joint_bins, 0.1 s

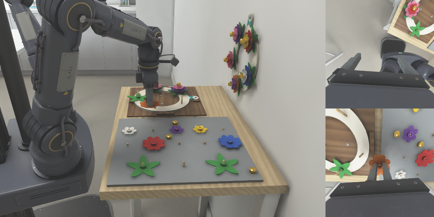R joints -25 17 2 105 -20 69 47, 385 -103 74, 0 0 -100, -20 -98 0, 16. L joints -17 -11 -2 91 -20 104 10, 299 278 252, 0 0 -100, 0 -100 0, 110. Torso joints 401. Base. Camera 127 -875 473, 33 82 -47, 93 -37 1

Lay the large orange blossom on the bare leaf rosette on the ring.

121 135 130 122 129 130 139 35 128 128 128 128 128 128 128 255 128 128 128 128
